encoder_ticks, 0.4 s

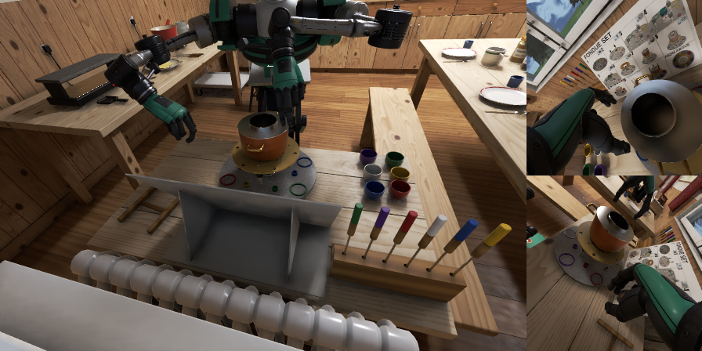R joints 86 55 -67 77 111 -80 -62, 574 -264 888, -1 -1 -100, 17 99 -1, 22, tips 15 28 124, 23 65 126, 6 65 125, -10 41 66, -22 39 59. L joints 102 29 -82 107 55 -97 78, 539 40 942, -2 9 -100, -99 -12 1, 83, tips 15 1 125, 24 -95 126, 7 -98 125, -10 -40 66, -21 -39 59. Torso joints 178. Base. Camera 1156 61 1261, -73 -12 -67, -9 99 -7
3029,2676,1283,2919,3311,1143,1342,22,15,28,124,23,65,126,6,65,125,-10,41,66,-22,39,59,3204,2376,1120,3261,2670,940,2931,83,15,1,125,24,-95,126,7,-98,125,-10,-40,66,-21,-39,59,178,0,0,2048

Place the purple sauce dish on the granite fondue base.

3031,2677,1284,2921,3311,1141,1344,22,15,29,125,23,65,126,6,65,125,-10,41,66,-21,39,60,3198,2480,1047,3283,2640,838,2972,69,15,-8,124,24,-89,125,7,-91,125,-10,-40,66,-21,-40,59,176,0,0,2048
